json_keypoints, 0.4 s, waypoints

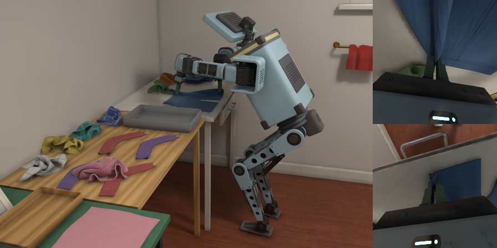R 380 -173 815, 0 0 -100, -16 99 0, 6. L 634 -43 807, 25 5 -97, -16 99 1, 7. Base. Camera -512 2043 1489, 43 -83 -36, -89 -45 -2
{"right": {"points": [380.3, -172.9, 935.0, 382.4, -185.7, 815.0, 378.4, -159.8, 815.0]}, "left": {"points": [603.2, -49.7, 922.6, 631.5, -29.9, 806.8, 635.9, -57.0, 806.5]}, "base": [0.0, 0.0, 0.000]}

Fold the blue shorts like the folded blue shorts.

{"right": {"points": [379.2, -158.2, 965.4, 381.3, -171.7, 845.4, 377.0, -144.5, 845.4]}, "left": {"points": [601.3, -42.9, 937.6, 629.4, -22.6, 821.9, 634.1, -50.1, 821.5]}, "base": [-0.1, -0.1, 0.000]}
